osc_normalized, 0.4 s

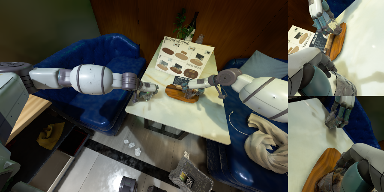R 753 -198 801, 32 -7 -95, 13 99 -3, 70, tips 22 10 153, 30 99 154, 6 101 154. L 667 107 782, 31 13 -94, -53 84 -6, 85, tips 21 -4 154, 29 -110 155, 6 -108 154. Base. Camera 220 19 1345, 59 16 -79, 26 -97 0

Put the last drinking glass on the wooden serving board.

[-0.054, 0.011, 0.159, 0.000, 0.000, 0.000, -0.57, 0.000, -0.061, 0.000, 0.000, 0.093, 0.001, 0.000, 0.076, 0.000, 0.000, 0.000, 0.000, 0.000, 0.000, 0.000, -0.28, 0.000, -0.008, 0.000, -0.001, 0.036, 0.000, 0.000, 0.038, 0.000, 0.000, 0.000, 0.000]
